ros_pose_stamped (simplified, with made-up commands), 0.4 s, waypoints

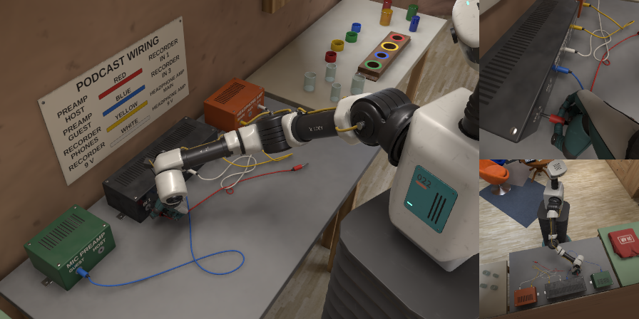R 348 -626 31, 52 -28 -81, -85 -30 -44, 3, tips 17 34 106, 19 58 109, 7 46 62, -10 43 56, -22 42 51. Base. Camera 670 280 1106, -42 -61 -67, -83 56 0
pose: {position: {x: 0.3482, y: -0.6264, z: 0.0308}, orientation: {x: -0.747, y: 0.588, z: -0.305, w: 0.053}}
gripper: {position: 0.0031}
thumb: {thumb_x: 0.0169, thumb_y: 0.0339, thumb_z: 0.1059}
index: {index_x: 0.0191, index_y: 0.0585, index_z: 0.1089}
middle: {middle_x: 0.0066, middle_y: 0.0456, middle_z: 0.0623}
ring: {ring_x: -0.0101, ring_y: 0.0427, ring_z: 0.0559}
little: {little_x: -0.0218, little_y: 0.0416, little_z: 0.0508}
base: {forward: 0.0000, left: 0.0000, turn_left: 0.000}

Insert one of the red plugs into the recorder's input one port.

pose: {position: {x: 0.3489, y: -0.6302, z: 0.0313}, orientation: {x: -0.747, y: 0.588, z: -0.305, w: 0.052}}
gripper: {position: 0.0000}
thumb: {thumb_x: 0.0188, thumb_y: 0.0459, thumb_z: 0.0998}
index: {index_x: 0.0211, index_y: 0.0445, index_z: 0.1009}
middle: {middle_x: 0.0066, middle_y: 0.0446, middle_z: 0.0633}
ring: {ring_x: -0.0101, ring_y: 0.0427, ring_z: 0.0569}
little: {little_x: -0.0211, little_y: 0.0409, little_z: 0.0513}
base: {forward: 0.0001, left: 0.0000, turn_left: 0.000}
